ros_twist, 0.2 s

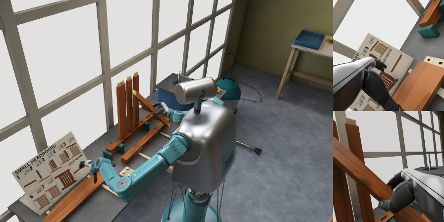R 518 -216 270, 82 28 -50, 49 -80 36, 39, tips 15 20 124, 20 74 126, 4 74 125. L 564 399 129, 20 17 -97, -96 21 -16, 96, tips 15 21 118, 21 -114 119, 4 -115 121. Base. Camera -385 1175 1474, 40 -70 -59, -84 -53 6

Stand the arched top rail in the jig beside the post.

right_twist: {linear: {x: 0.044, y: -0.062, z: 0.129}, angular: {x: 0.44, y: -0.41, z: -0.39}}
right_gripper: {position: 0.024}
right_thumb: {thumb_x: 0.000, thumb_y: 0.000, thumb_z: 0.000}
right_index: {index_x: 0.000, index_y: 0.000, index_z: 0.000}
right_middle: {middle_x: 0.000, middle_y: 0.000, middle_z: 0.000}
left_twist: {linear: {x: 0.011, y: 0.216, z: -0.082}, angular: {x: -0.38, y: 0.37, z: 0.41}}
left_gripper: {position: 0.096}
left_thumb: {thumb_x: 0.000, thumb_y: 0.000, thumb_z: 0.000}
left_index: {index_x: 0.000, index_y: 0.000, index_z: 0.000}
left_middle: {middle_x: 0.000, middle_y: 0.000, middle_z: 0.000}
cmd_vel: {linear: {x: 0.000, y: 0.000}, angular: {z: 0.00}}
